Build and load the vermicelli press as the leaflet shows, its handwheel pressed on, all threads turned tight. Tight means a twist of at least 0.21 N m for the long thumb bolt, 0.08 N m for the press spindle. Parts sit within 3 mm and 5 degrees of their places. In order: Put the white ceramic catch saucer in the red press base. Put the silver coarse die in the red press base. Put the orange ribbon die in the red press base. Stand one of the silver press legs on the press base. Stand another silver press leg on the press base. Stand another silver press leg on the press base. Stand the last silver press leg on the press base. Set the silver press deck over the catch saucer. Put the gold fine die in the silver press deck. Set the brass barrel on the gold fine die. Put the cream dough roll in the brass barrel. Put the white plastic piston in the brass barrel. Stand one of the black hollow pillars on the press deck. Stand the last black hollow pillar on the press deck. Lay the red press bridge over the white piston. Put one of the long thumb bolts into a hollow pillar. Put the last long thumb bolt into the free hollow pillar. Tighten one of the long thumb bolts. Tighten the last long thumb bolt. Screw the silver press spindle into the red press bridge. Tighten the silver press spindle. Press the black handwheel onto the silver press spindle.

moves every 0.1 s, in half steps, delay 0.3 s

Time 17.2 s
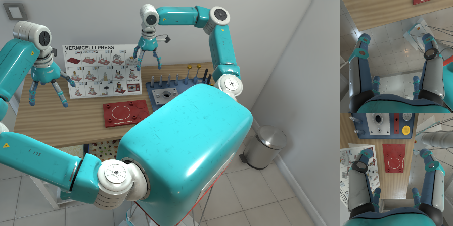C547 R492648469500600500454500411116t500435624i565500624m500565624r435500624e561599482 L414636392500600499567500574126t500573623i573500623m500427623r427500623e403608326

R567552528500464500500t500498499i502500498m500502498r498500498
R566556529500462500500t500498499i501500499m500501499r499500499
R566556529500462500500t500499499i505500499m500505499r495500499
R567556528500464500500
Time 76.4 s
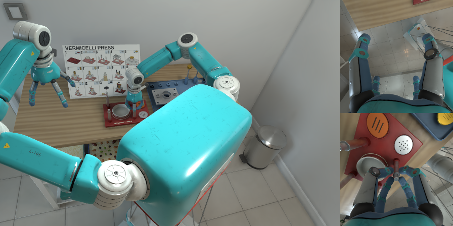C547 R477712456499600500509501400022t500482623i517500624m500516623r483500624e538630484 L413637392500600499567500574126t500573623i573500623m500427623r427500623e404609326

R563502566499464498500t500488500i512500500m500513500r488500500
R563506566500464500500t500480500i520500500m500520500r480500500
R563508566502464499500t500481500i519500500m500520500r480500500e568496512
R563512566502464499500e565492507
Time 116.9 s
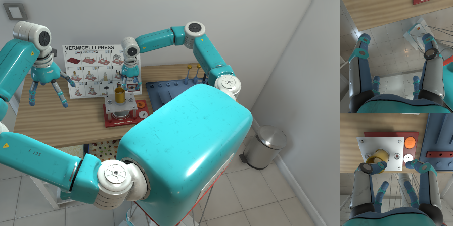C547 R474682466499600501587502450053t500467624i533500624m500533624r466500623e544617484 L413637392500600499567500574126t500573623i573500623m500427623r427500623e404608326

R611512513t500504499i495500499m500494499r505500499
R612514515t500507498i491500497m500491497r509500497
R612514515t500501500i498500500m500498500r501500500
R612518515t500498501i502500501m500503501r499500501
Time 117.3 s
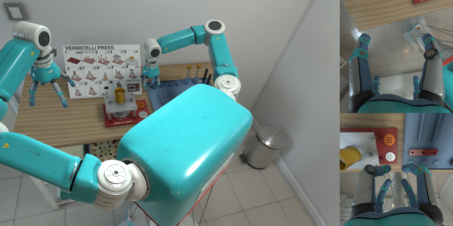C547 R498684470499600501587501450034t500476623i523500622m500523622r476500622e567615488 L413637392500600499567500574126t500573623i573500623m500427623r427500623e404608326

R609518514
R608520513
R608520513
R608522515
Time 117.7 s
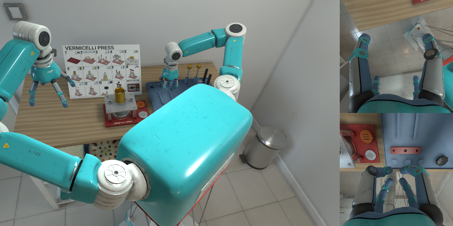C547 R522688473499600501587501450027t500479622i520500622m500519622r479500622e592615485 L413637392500600499567500574126t500573623i573500623m500427623r427500623e404608326

R608524515500498500500
R607526514
R609528514
R608528515
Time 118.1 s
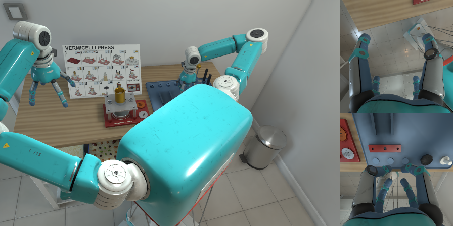C547 R546693476500600501587501450032t500477623i522500623m500523623r478500623e614614474 L413637392500600499567500574126t500573623i573500623m500427623r427500623e404608326

R608530515e548486433
R604534513e538490443
R602538514e526490454
R602542514
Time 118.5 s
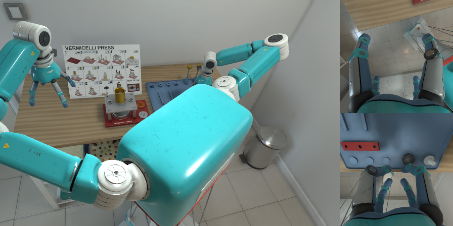C547 R569699479499600501587501451032t500477623i522500623m500523623r478500623e629609459 L414637392500600499567500574126t500573623i573500623m500427623r427500623e404608326

R594546513
R571548510
R548546507
R524534502
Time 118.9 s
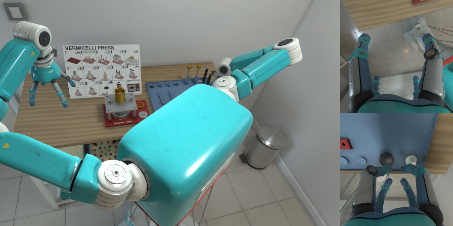C547 R591708482499600501587501451032t500477623i522500623m500523623r478500623e635607448 L414637392500600499567500574126t500573623i573500623m500427623r427500623e404608326

R507518500
R502508499
R500500500
hold
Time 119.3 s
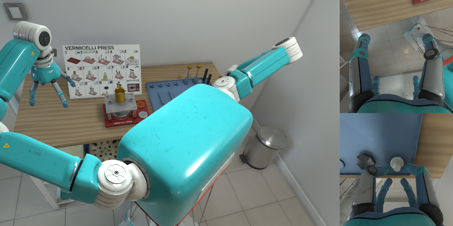C547 R602718484500600501587501451032t500477623i522500623m500523623r478500623e634607451 L414637392500600499567501574126t500573623i573500623m500427623r427500623e404608326

hold
hold
R500518497
R502536499t500504500i496500500m500496500r503500500
R503538500t500505500m500495500r504500500
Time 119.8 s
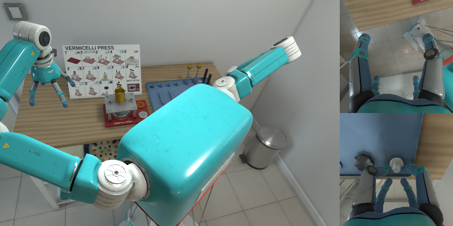C547 R602719484500600501587501451032t500477623i522500623m500523623r478500623e633608452 L414637392500600499567500574126t500573623i573500623m500427623r427500623e404608326

R503528500t500505500i495500500m500495500
R502514496t500505500i495500500m500495500r504500500
Rt500505500i495500500m500495500r504500500
Rt500505500i495500500m500495500r504500500
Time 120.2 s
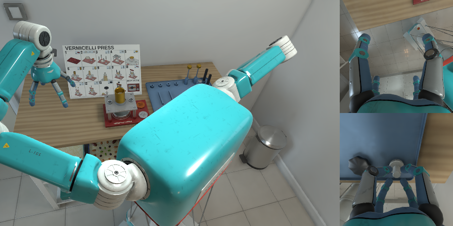C547 R602725484500600501587501451027t500480623i520500623m500520623r480500623e631610457 L414637392500600499567501574126t500573623i573500623m500427623r427500623e404608326

Rt500505500i495500500m500495500r504500500
Rt500500499i497500500m500499500r504500500
Rt500499499i500500499r503500500
R500496500t500506497i493500496m500492496r506500497
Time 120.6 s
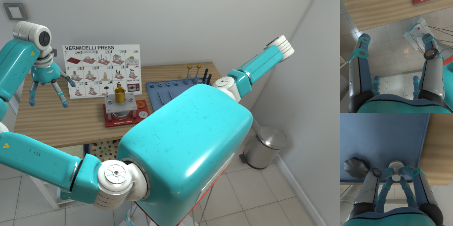C547 R602727484500600501587501451016t500486624i515500623m500515624r484500623e630611458 L414637392500600499567500574126t500573623i573500623m500427623r427500623e404608326

R497480500t500511496i486500493m500485493r512500494
R490460500t500510496m500486493
R464444494r511500494e520490466
R437434489i488500494
R419436487
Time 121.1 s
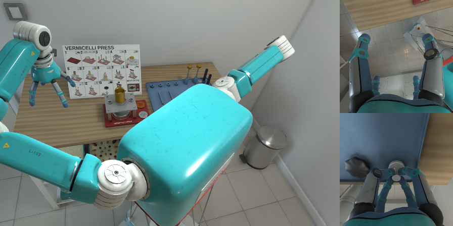C547 R602726484500600501587501451014t500487623i513500623m500514623r486500623e631610457 L414637392500600499567501574126t500573623i573500623m500427623r427500623e404608326

R412442488499500498500
R405448488
R402450485t500510495i486500493m500484492r513500493
R402454485t500509496i487500494m500486493r511500494
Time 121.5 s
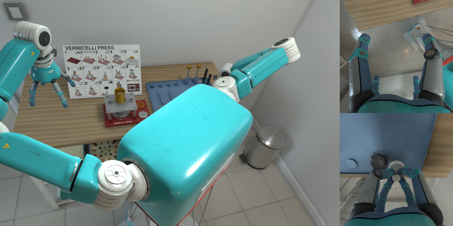C547 R591713482500600501587501451013t500487623i513500623m500514623r486500623e633608452 L414637392500600499567500574126t500573623i573500623m500427623r427500623e404609326

R402456485i488500494
R401458486m500487493
R399458484
R399460484
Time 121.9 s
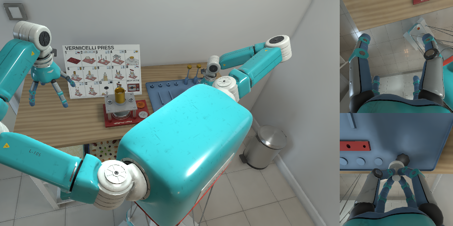C547 R570703479500600501587500451013t500488623i513500623m500514623r486500623e628611460 L414637392500600499567501574126t500573623i573500623m500427623r427500623e404609326

R399460484e415504560
R401462486
R401464486t500509495i488501494r510501495
R399466484
